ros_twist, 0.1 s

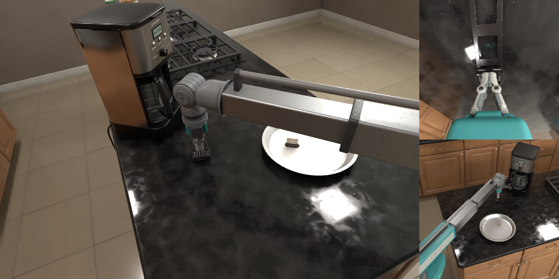R 167 931 36, 1 0 -100, 47 -88 1, 0. Camera -343 643 568, 68 34 -66, 37 -92 -9

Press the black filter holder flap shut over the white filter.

twist: {linear: {x: 0.000, y: 0.000, z: -0.012}, angular: {x: 0.00, y: 0.00, z: 0.00}}
gripper: {position: 0.000}
